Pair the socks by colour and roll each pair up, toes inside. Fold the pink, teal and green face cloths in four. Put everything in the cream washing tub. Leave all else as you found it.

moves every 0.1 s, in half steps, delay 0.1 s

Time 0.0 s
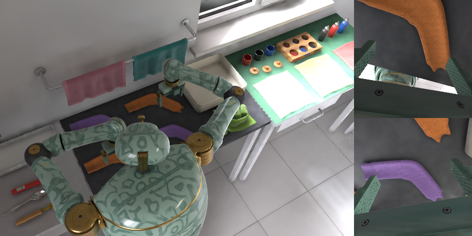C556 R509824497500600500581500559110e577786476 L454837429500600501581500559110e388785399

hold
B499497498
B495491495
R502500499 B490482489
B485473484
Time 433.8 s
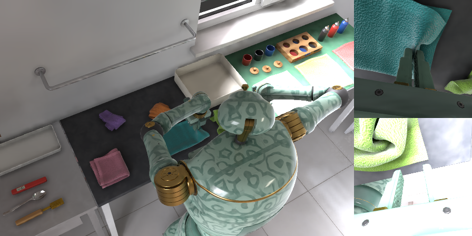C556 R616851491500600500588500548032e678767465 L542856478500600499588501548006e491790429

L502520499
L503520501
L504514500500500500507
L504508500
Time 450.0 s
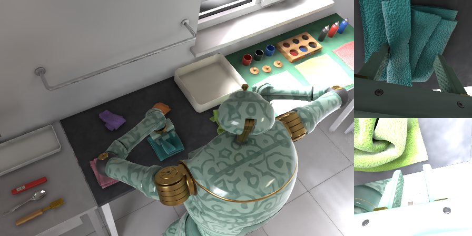C556 R616851492500600500588500548032e678767465 L505855461521597511585477546069e451794398

L495506504484500530500
L493506505484500530500
L493506503487500527500
L491506499489500521500
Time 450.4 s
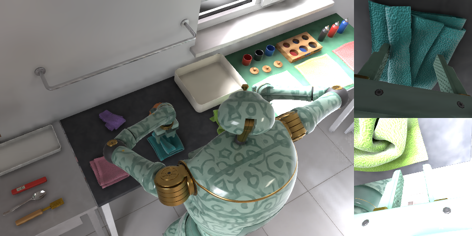C556 R616851491500600500588500548032e678767465 L504856462499600499588501548069e458790409

L487506494492500514500
L486502492
L486500490499500503500
L486498490
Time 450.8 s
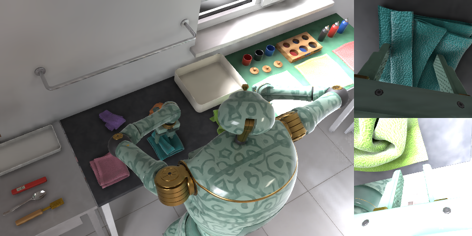C556 R616851492500600500588500548032e678767465 L502857462489599493587513547069e461788413

L485498489
L485496489
L485494489
L486494490
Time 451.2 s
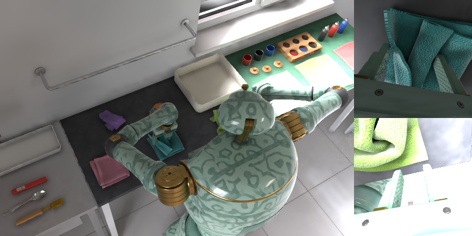C556 R616851492500600500588500548032e678767465 L499857460488599493587514547069e458788411

L486494490
L488496490
L488496492
L491496493
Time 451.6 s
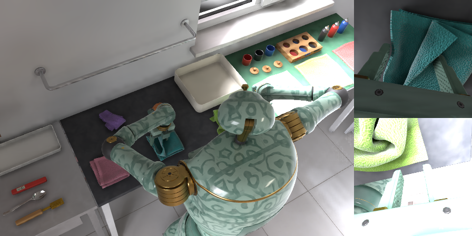C556 R616851491500600500588500548032e678767465 L496856458488599493587514547069e455787409

hold
hold
hold
hold
R501504502 L500492500502504499500
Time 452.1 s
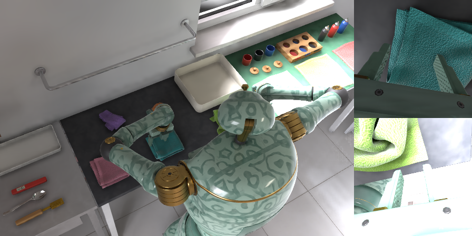C556 R616851491500600500588500548032e678767465 L495855457488599493587514547069e454786408

R501510504 L500482500504510499500e493500492
R504518505 L500470500506516498500
R504522505 L500462500506520498496
R503522503 L501462502509524496500
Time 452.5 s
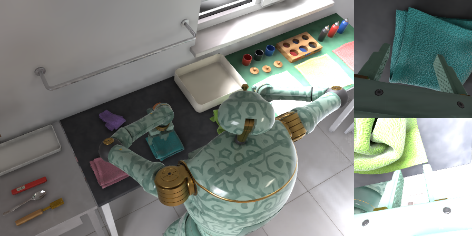C556 R616853492500600500588500548032e677769465 L495852457488599496590512542069e453786407

R503518503 L501466504511526496500
R501514502 L503468503513528495500
R500510500 L504470505516530496500
R500510500 L504470505516532496500
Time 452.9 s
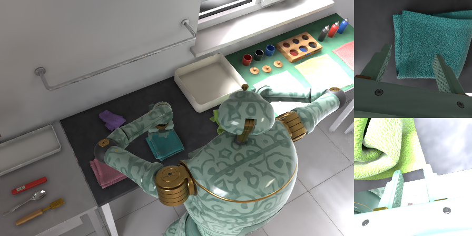C556 R617857493500600500588500548032e677771465 L495844458491599506597507525065e449783404

R500508500 L504472505515532494496
R499508498 L505472507517532494500
R499508498 L506472504517530494500
R500508500 L505476502514524497500
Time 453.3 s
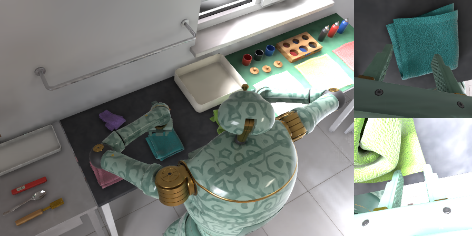C556 R617860493500600500588500548032e676772465 L496838459498598519600502502061e446783398

R500506500 L503482503510518498500
L503492501504510499500
hold
L500498500
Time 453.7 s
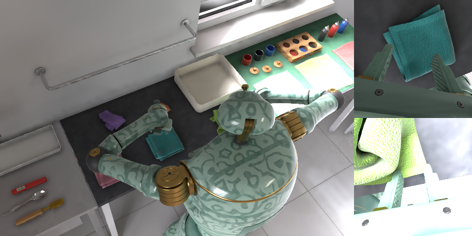C556 R617861493500600500588500548032e676773465 L497835460503597526599500489061e444783395

hold
hold
R502502499
R502504499
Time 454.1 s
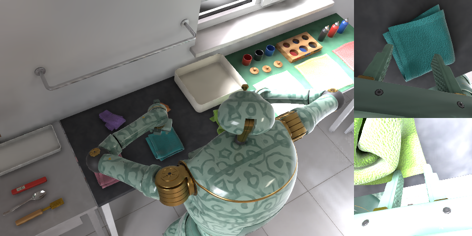C556 R617861493500600500588500548032e676773465 L497835460503597525599500489061e444783395

R500504500
R500504500
R499504498
R499504498
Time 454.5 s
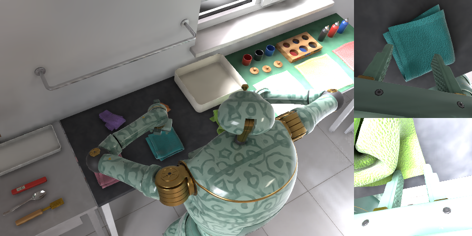C556 R617862493500600500588500548032e676774465 L497835460503597525599500489061e444783395

R499504498
R500504500500500500495
R497504499
R497504497500500500496
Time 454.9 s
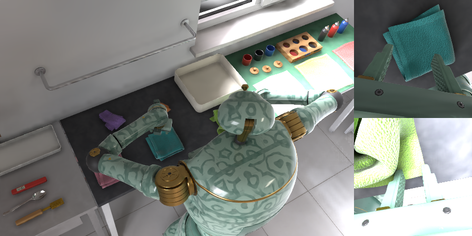C556 R617863493500600500588500548027e676774465 L497835460503597525599500489061e444783395

R495504498
R494504496500500500495
hold
R496504495500500500496
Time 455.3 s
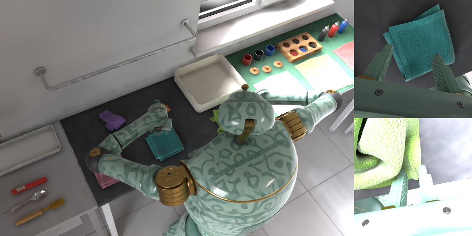C556 R616863493500600500588500548018e675775466 L497835460503597525599500489061e444783395

R494504496
R494504496500500500496
R496504495
R496504495498500501497
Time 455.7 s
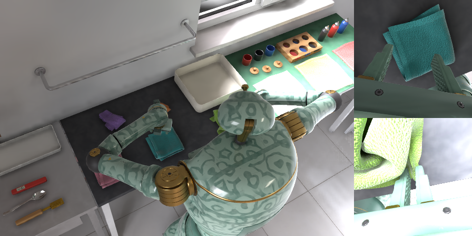C556 R615863492500600501588500548010e675776466 L497835460503597525599500489061e444783395

R496504495
R496504495
R497504497500500500500
hold
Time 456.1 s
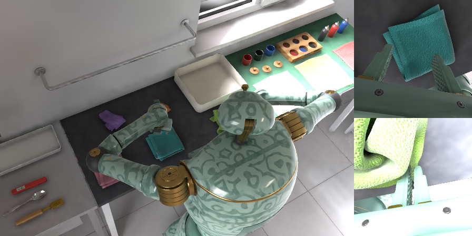C556 R614863492500600500588500548005e675776466 L497835460503597525599500489061e444783395

hold
hold
hold
hold
hold
hold
hold
hold
hold
hold
hold
hold
R499506498
hold
R499504498
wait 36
R499500498 L502500499502502499500
R499494498 L502498499502504499500
R497486499 L502496499504506499500
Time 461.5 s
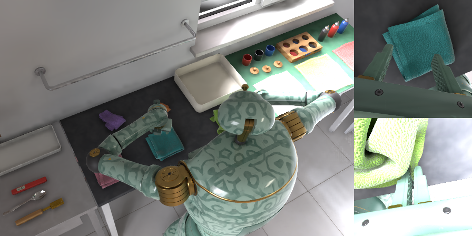C556 R614863492500600500588500548005e675776466 L497835460504597526599500488061e444783395

R497476499 L503494501506506500500
R497468499 L504494500506508500500
R498464501 L504492500508510499500
R494460502500498500500 L504490500510512498500
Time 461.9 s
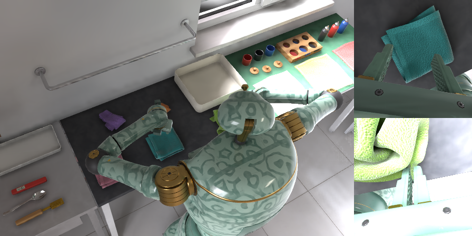C556 R613858492500600500588500548005e675774466 L498834460505595529598500482061e443784394

R492456501500494500500 L504490500510514498500
R487450501500490500500 L508490499511514496500
R484446502500486500500 L508490499515516494500
R480442503500482500500 L510490498518518491500
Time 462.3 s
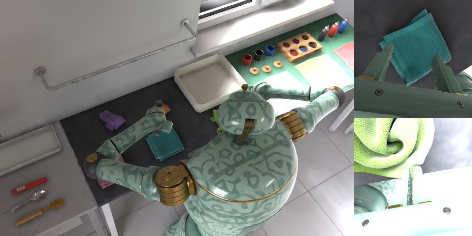C556 R611848492499600500585500552005e676770466 L499832460511593536596499473061e442785390

R477438502499478498500 L509488501518520491500
R475436501499476498500 L511488500518522491500
R474436504500476500500 L511488500520522490500
R474434504500478500500 L512488498520522490500
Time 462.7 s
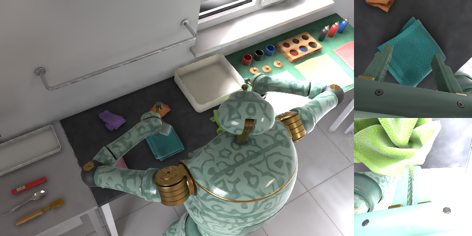C556 R606835493500600500576500565005e675769468 L501829460522586545591498458061e440787383

R475434503500478500500 L510486498520520490500
R474434504500476500500 L511486500520520490500
R473436502500474500500 L513488501520520490500
R471434503500472500500 L513488501519520488500
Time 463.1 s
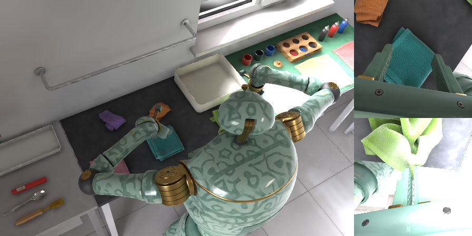C556 R601821494500600500564500577005e672770472 L503827460535578552583499445061e439788376

R470432501498470501500 L513488501518520485500
R468430500499466503500 L515488501517518483500
R468428500501464502500 L518488502517518483500
R468428500501464502500 L516488502517518483500
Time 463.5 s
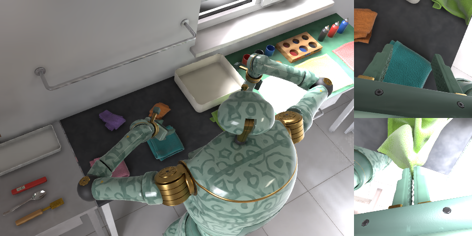C556 R594806494498600500544501590005e665769478 L506825460551566555575498434061e439789371

R468430500501464502500 L516486502517518483500
R466428500501464504500e466460528 L516488502517518483500
R466428500501464504500e469448525 L516488502517516483500
R467428498501464504500e467442521 L516488502517516483500
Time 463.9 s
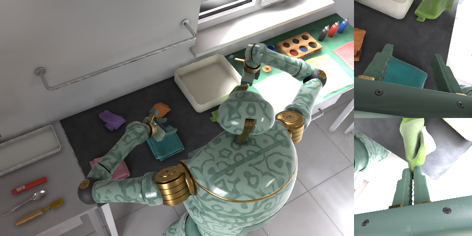C556 R587791494496600501519500598005e658764484 L510822461565552554565498424061e439791368

R469430497501464504500e474446516 L518488502517516483500
R471432498503464503500e473444513 L516488502515514484500
R473436497506466504500e478450509 L517488504514512486500
R475438497508466505500e486450503 L519490504514510486500
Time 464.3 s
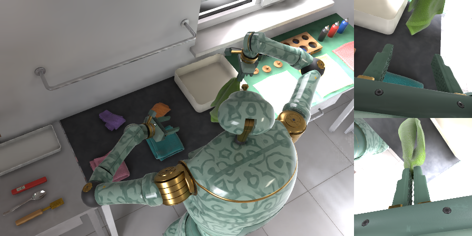C556 R581777494495600501493498600005e652752488 L513820462577538552556499417061e442796367

R477440496509466507500e489450498 L520492503511510485500
R480440497511466506500e492456497 L519492505510508486500
R479444495511466506500e488458496 L519492505508506486500
R481450496511470506500e490470497 L517494506506506489500
